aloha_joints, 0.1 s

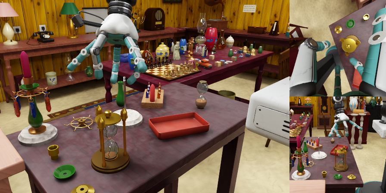R joints -27 22 105 28 60 86, 463 320 260, -23 34 -91, 22 -90 -39, 75, tips 0 -46 147, 113 -37 129, 27 37 147, -27 37 147, -113 -37 129. Torso joints 718. Camera -24 628 433, 71 -60 -37, -65 -76 0
[-0.468, 0.380, 1.825, 0.489, 1.051, 1.501, 0.48, 0.000, -0.046, 0.147, 0.113, -0.037, 0.129, 0.027, 0.037, 0.147, -0.027, 0.037, 0.147, -0.113, -0.037, 0.129, 0.718]

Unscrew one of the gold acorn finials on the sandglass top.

[-0.486, 0.369, 1.850, 0.435, 1.005, 1.699, 0.34, 0.000, -0.034, 0.147, 0.114, -0.037, 0.128, 0.020, 0.027, 0.147, -0.020, 0.027, 0.147, -0.114, -0.037, 0.128, 0.718]
